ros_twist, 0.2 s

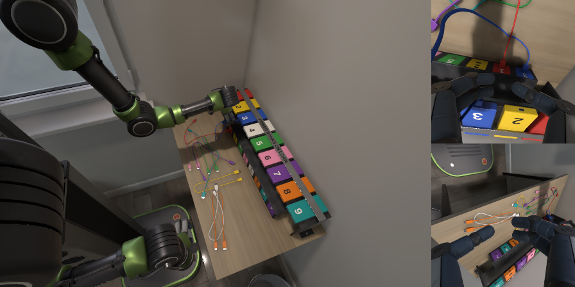R 231 -157 172, 24 53 -81, -1 84 55, 25, tips 0 -21 130, 12 21 131, -12 21 131. L 549 316 127, 18 2 -98, -12 99 0, 25, tips 0 21 129, 12 -20 130, -12 -21 131. Base. Camera 258 -328 910, 20 54 -82, 94 -33 1

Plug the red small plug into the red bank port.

right_twist: {linear: {x: 0.002, y: 0.000, z: 0.000}, angular: {x: 0.00, y: 0.00, z: 0.00}}
right_gripper: {position: 0.025}
right_thumb: {thumb_x: 0.000, thumb_y: 0.000, thumb_z: 0.000}
right_index: {index_x: 0.000, index_y: 0.000, index_z: 0.000}
right_middle: {middle_x: 0.000, middle_y: 0.000, middle_z: 0.000}
left_twist: {linear: {x: -0.086, y: 0.081, z: 0.101}, angular: {x: -0.04, y: 0.15, z: 0.39}}
left_gripper: {position: 0.025}
left_thumb: {thumb_x: 0.000, thumb_y: 0.000, thumb_z: 0.000}
left_index: {index_x: 0.000, index_y: 0.000, index_z: 0.000}
left_middle: {middle_x: 0.000, middle_y: 0.000, middle_z: 0.000}
cmd_vel: {linear: {x: 0.000, y: 0.000}, angular: {z: 0.00}}
